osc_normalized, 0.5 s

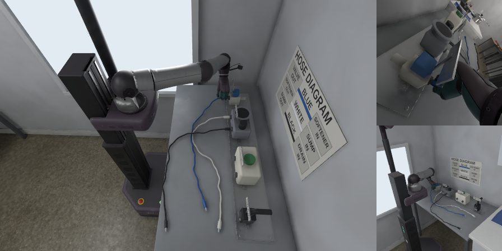R 527 330 58, 0 0 -100, 5 -100 0, 9, tips 16 31 125, 22 56 127, 1 53 126, -12 49 122, -28 49 109. Base. Camera 365 -591 975, -6 60 -80, 100 5 -4

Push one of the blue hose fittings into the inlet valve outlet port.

[-0.001, 0.000, 0.002, 0.000, 0.000, 0.000, 1.00, -0.013, -0.084, 0.052, 0.008, 0.084, 0.039, -0.003, 0.056, 0.019, -0.008, 0.057, 0.008, -0.013, 0.044, 0.010, -0.002, 0.000, 0.001]
